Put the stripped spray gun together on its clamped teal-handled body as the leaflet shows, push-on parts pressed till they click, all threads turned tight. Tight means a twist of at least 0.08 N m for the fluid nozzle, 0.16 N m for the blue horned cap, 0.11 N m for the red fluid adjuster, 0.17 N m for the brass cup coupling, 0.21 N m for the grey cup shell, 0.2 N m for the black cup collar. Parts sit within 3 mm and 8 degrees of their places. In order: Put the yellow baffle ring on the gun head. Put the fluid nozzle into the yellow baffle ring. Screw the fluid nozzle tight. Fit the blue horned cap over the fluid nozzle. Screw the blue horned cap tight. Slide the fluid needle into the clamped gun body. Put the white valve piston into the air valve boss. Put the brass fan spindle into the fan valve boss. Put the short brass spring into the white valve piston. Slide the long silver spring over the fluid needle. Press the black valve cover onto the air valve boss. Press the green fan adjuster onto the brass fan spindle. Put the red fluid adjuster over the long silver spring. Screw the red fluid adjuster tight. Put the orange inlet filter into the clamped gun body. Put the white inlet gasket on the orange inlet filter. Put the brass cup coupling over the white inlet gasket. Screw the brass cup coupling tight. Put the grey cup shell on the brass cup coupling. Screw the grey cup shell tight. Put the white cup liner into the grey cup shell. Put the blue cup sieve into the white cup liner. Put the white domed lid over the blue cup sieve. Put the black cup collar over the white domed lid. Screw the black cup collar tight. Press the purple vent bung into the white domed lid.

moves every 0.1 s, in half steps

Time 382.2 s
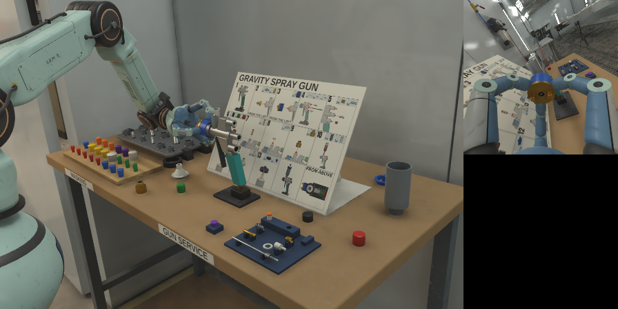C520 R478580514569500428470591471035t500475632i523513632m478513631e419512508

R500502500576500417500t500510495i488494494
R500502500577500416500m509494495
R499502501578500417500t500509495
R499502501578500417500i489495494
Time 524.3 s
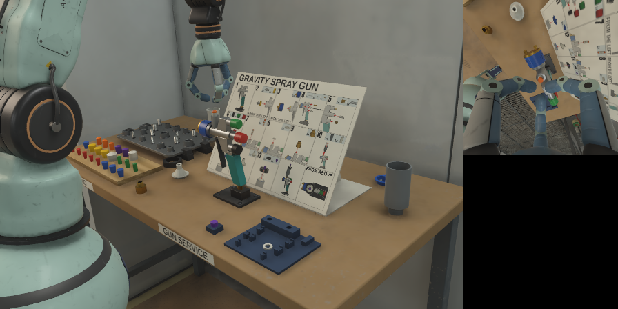C520 R484561507500600500598500481017t500483633i514508632m486508633e445456443

Rt500477514i524514516m476514515
Rt500452515i542525516m457525515
Rt500446508i544525508m456525508
Rt500461500i535520499m465520499
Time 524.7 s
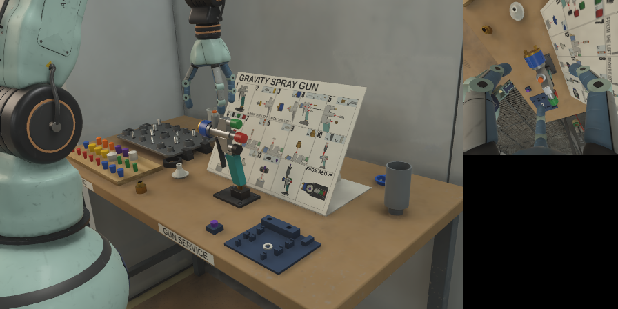C520 R484561508500600500598500481120t500430649i558533650m442534650e445456443

Rt500480497
hold
hold
hold
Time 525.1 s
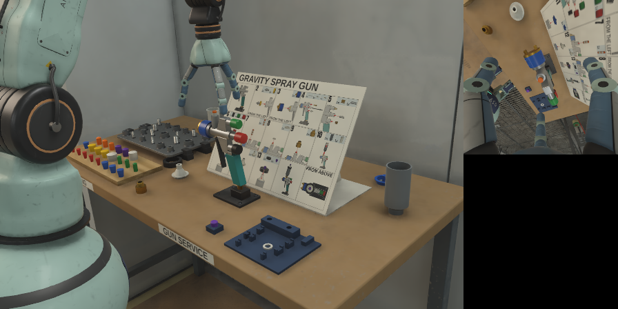C520 R484561508500600500598500481142t500418647i571541647m429541647e445456443

R501500496t500506500i495497500m505497500
R505502491t500513500i490494500m510494500
R508506485500502500500i490494500m510494500
R511510478t500509499i491495499m509495499
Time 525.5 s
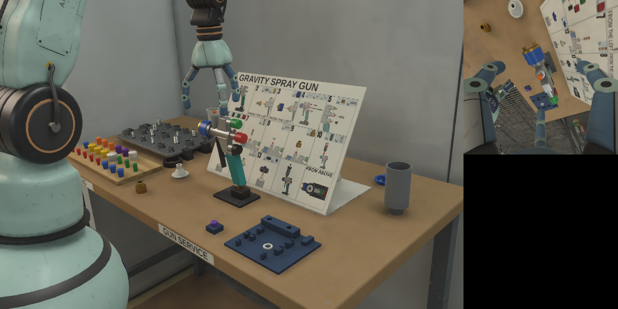C520 R485562505500600500598500480123t500431647i560535647m440535647e445456442

R515514471500504500500t500506500i491495500m509495500
R516516464500504500500t500505500i491495500m510494500
R519520461500504500500t500505500i490494500m510494500
R520524456499506499500t500506500i490495500m510494500
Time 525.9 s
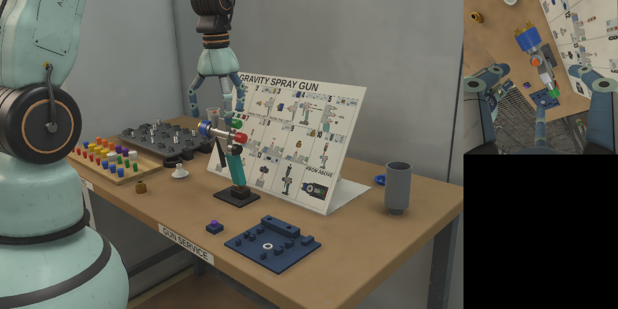C520 R489567497500600500597500477101t500438647i549528647m451528647e446455440

R521526455499506499500t500508500i490494500m510494500
R520526453500504500500t500508500i490494500m510494500
R520526453500504500500t500509500i490494500m510494500
R521528452500506500500t500508500i490494500m511494500
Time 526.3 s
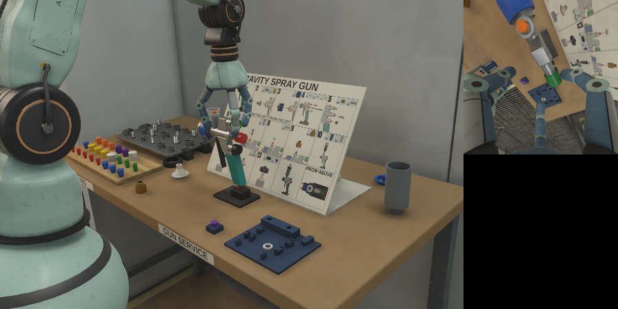C520 R494572487500600500596500473076t500448647i538522647m463521647e447455438

R520528453t500508500i489494500m511494500
R517528454499504499500t500511500i501501500m511494500
R514532451499506499500t500512500i503504500m511494500
R515542447496506502500t500512500m511494500
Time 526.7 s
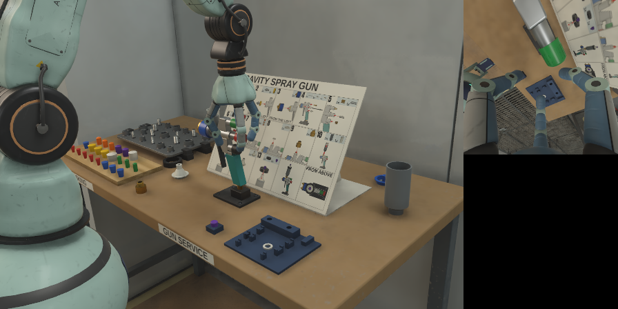C520 R498579477501600500595500470057t500461647i538520647m476514647e449455436

R518534452499506501500t500512500m510494500
R514530454500506500500t500513500m505497500
R514530454499506499500t500513500m504498500
R514532454499506499500t500507500i498499500m502499499
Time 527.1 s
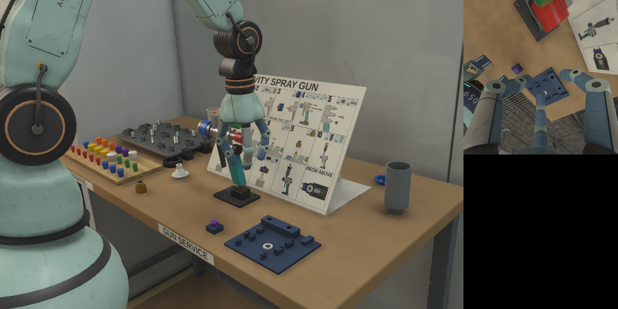C520 R501586466500600500594500466042t500477647i538522647m483510647e454456436

R514532454500506500500t500503498i492495498m507496497
R511532454500506500500t500504500i496498500m501499500
R511532454499506499500t500504500i490494500
R511530454499506499500i491495501
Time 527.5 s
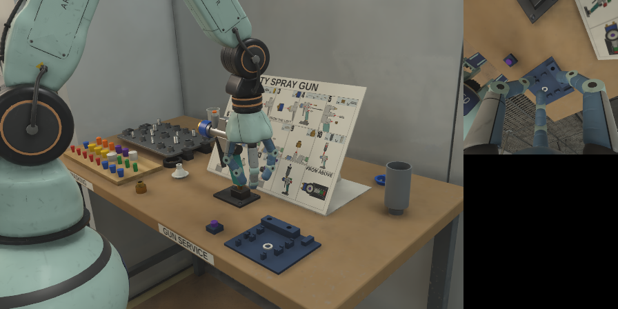C520 R504593456500600500592500461031t500481647i530517647m485508647e458458435

R513530452i490494500
R513530452i489494500
R513530452t500501500i497498500m501500500
R513530452t500505498i497498498m505497497
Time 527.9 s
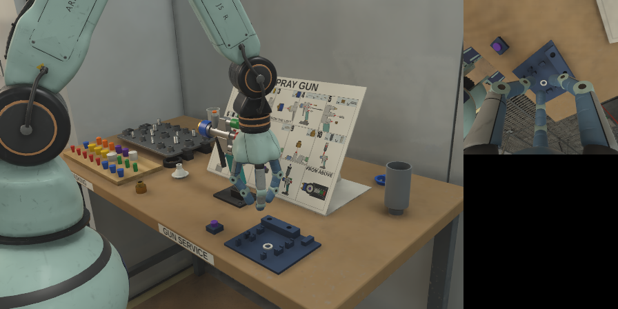C520 R507599446500600500592500460023t500482646i521512647m485508647e465461434

R513526458t500501500i496497500m499500500
R512524462t500499500i496498500m498501500
R510518471m497502501
R507516477i497499500
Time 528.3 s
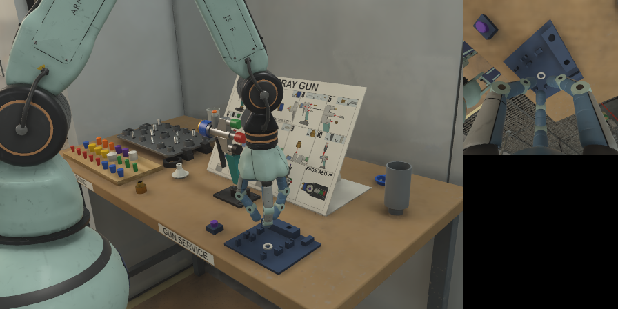C520 R510604438500600500592500460020t500483646i517510646m485509646e470464432

R507512483
R505510488
R502508494
R501508499
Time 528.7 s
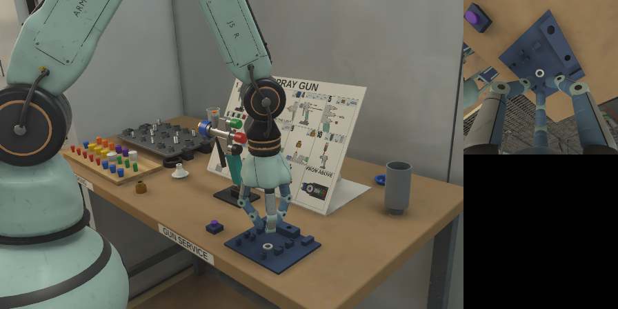C520 R510606436500600500592500460019t500482646i515509646m485509646e472465431

R500506500
R500504500
hold
R500502500
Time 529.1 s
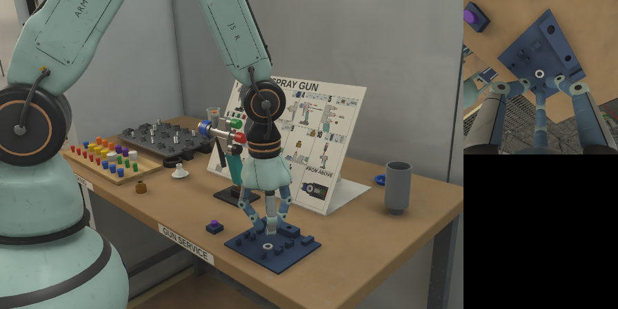C520 R510607436500600500592500460019t500482646i515509646m485509646e473466431

R500502500
R500502500
hold
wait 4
R499522501
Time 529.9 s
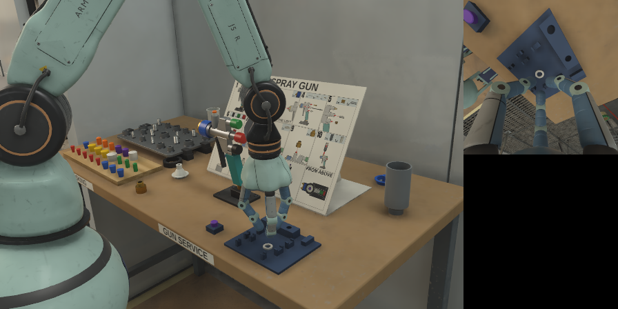C520 R510607436500600500592500460019t500482646i515509646m485509646e474466431

R496542504501500501500
R497544503
R499534501t500504500i496497500m504498500
R500520500
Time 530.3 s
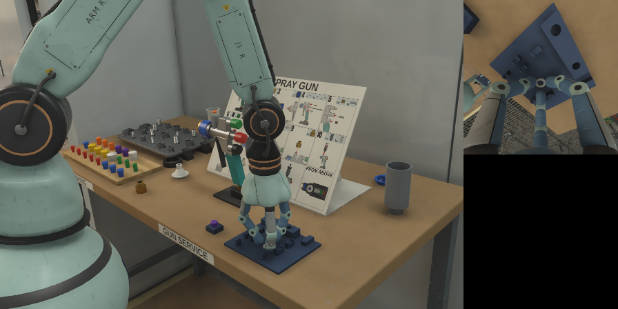C520 R510616437499600500592501460018t500483646i515509647m485509646e480472433

Rt500504500i496497500m504498500
Rt500504500i496498500m504498500
Rt500504500i496498500m504498500
Rt500504500i500501500m500501500
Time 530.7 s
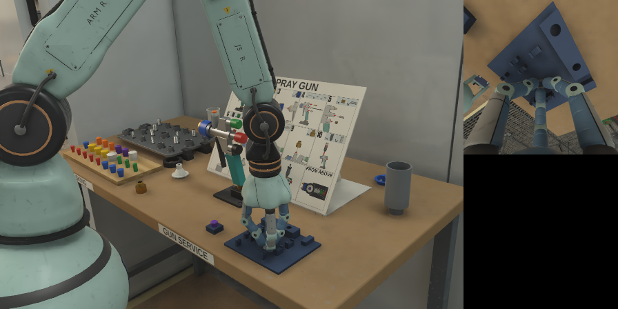C520 R510616437500600500592500460009t500488646i511506647m489506647e480472433

Rt500505500m499501500
hold
Rt500505500
R500504500t500500499i499499500m501499500
